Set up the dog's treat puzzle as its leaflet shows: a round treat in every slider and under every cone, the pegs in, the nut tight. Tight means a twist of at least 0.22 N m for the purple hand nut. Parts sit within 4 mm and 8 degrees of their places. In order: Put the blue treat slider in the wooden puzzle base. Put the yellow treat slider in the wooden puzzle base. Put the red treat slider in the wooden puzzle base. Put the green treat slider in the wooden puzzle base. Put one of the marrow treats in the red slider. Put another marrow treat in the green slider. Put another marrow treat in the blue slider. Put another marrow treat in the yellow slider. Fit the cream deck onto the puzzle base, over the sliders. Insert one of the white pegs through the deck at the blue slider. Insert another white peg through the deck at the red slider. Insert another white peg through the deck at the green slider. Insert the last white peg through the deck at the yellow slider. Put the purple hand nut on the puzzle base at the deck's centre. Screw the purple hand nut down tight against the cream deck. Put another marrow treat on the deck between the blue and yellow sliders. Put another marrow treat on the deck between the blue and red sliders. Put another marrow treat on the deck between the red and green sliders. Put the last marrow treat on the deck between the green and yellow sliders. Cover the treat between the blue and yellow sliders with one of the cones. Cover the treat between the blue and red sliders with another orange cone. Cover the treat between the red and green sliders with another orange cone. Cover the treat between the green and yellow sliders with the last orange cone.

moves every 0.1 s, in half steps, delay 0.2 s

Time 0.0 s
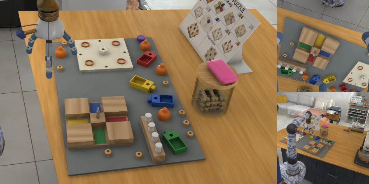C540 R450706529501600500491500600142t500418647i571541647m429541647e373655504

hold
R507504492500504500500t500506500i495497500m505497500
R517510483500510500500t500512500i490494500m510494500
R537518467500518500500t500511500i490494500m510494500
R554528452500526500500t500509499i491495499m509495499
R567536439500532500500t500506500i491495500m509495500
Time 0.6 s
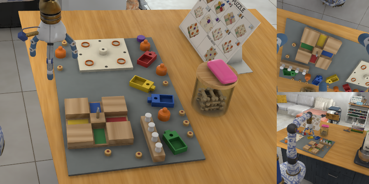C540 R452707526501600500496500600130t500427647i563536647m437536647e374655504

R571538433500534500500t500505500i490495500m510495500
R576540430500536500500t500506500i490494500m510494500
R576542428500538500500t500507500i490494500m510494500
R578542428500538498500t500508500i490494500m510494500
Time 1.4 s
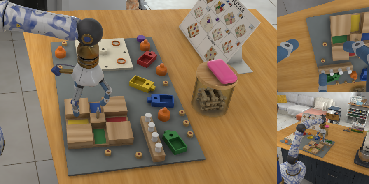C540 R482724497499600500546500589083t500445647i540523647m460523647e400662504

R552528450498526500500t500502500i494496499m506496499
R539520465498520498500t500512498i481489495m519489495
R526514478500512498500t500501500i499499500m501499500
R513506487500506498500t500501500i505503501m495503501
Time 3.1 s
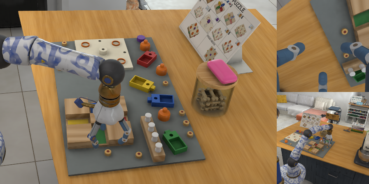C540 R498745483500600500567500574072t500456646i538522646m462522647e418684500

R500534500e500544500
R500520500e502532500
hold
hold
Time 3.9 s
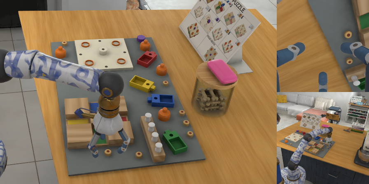C540 R498754483500600500567500574072t500456646i538522646m462522647e418695500

B507507505
B515513510
B522519514
B528526518
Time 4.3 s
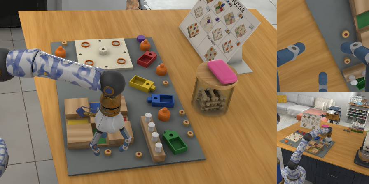C540 R499754487500600500567500574072t500456646i538522646m462522647e419695502

B533531522
B537535525
B540538528
B542540529
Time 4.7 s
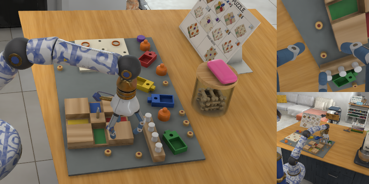C540 R512754508500600500562500578072t500456646i538522646m462522647e429695517

B542540529
B542540528
B540538527
B537534524
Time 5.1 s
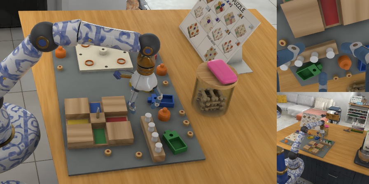C540 R526754540500600500555500583072t500456646i538522646m462522647e443695542

B532529521
B526524517
B520518513
B513512509
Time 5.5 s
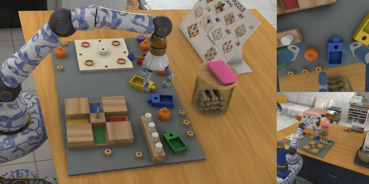C540 R537754568500600500550500587072t500456646i538522647m462522647e454695565

hold
hold
hold
hold
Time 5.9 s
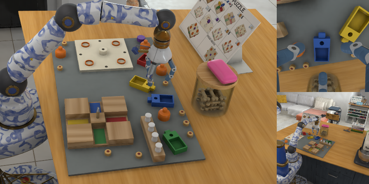C540 R539754577500600500548500588072t500456646i538522647m462522647e458695574

hold
hold
R502510500
R504526500
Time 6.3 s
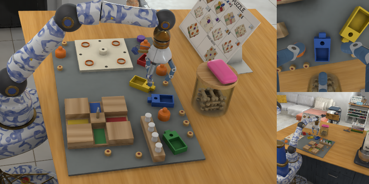C540 R539754576500600500548500588072t500456646i538522647m462522647e458695574

R502550500
R500570500
R500572500500500498500
R500560500
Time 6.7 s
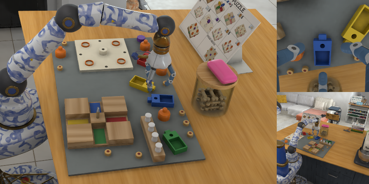C540 R539762576500600500548500588072t500456646i538522646m462522647e458696574

R500542500
R500526500
R500512500
hold
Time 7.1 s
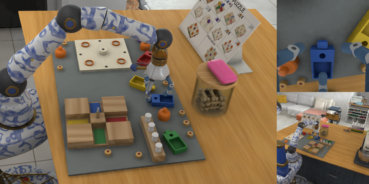C540 R540774576501600500548500588072t500456646i538522646m462522647e459697574

hold
R500500500498500500500
hold
hold
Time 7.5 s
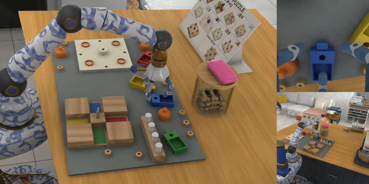C540 R540775576501600500548500588072t500456646i538522646m462522647e459697575

R500508498t500503500i498499500m502499500
R500518498t500505500i496497500m504498500
R500524500
R500524500t500505500i496498500m504497500
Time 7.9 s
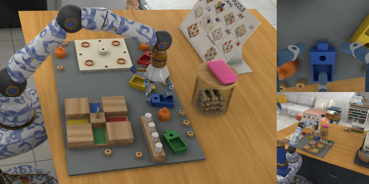C540 R540776576501600499548500588070t500457646i537522647m463522647e459697575

R500518500500502498500t500505500i496498500m504497500
R500512500t500505500i496498500m504497500
Rt500505500i496498500m504498500
Rt500505500i496498500m504498500
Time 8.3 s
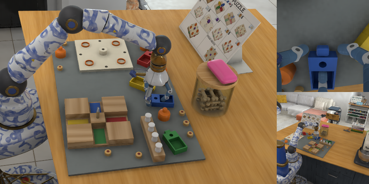C540 R540781576501600499548500588058t500464647i533519647m467518647e460698575

Rt500505500i496498500m504498500
Rt500505500i496498500m504498500
Rt500505500i496497500m504498500
Rt500505500i496497500m501500500
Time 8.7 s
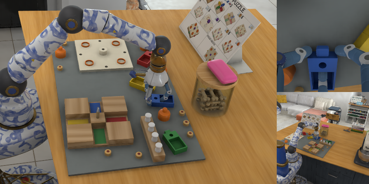C540 R540781576501600499548500588048t500470646i528516647m472516647e460698575

Rt500499500i496497500
Ri495498500
Ri495498500m500499500
Ri495498500
Ri494497500
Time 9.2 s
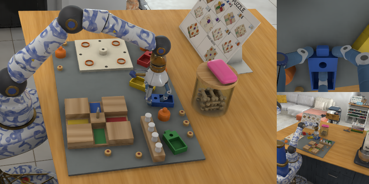C540 R540781576501600499548500588043t500471647i524513647m472516647e460698575

Rt500502499i496499498m504498498
Rt500507498i492496496m510495497
Rt500511496i487494493m515492494
Ri486493493m516492494
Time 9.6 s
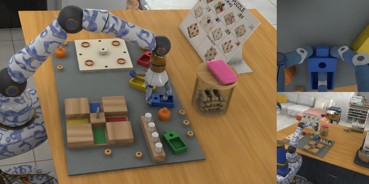C540 R540781576501600499548500588041t500471646i521511647m471516647e460698575

Rt500508497
R500496500i488497495
R498482500500504500500
R494464500500510502500
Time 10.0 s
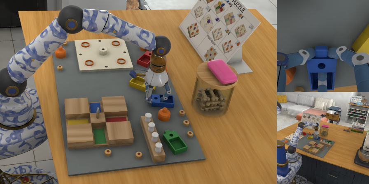C540 R540781576501600499548500587034t500476645i518507645m473515646e460698575

R472446496498526502500
R447438490498542504500
R421448486498556504500
R407468483498566504500
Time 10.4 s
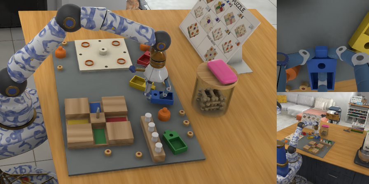C540 R538774576501600499557501582034t500477645i518507645m473515646e457695575

R403486485498570506500
R405494485496570506500
R407500483494570506500
R405500483494570506500
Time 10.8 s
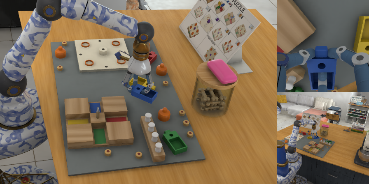C540 R519767573498600498587502549034t500477645i518507645m473515646e441685574

R401500482494570506500i488499495m515491494
R403500483494564506500
R415506485496550504500
R431512489496536504500
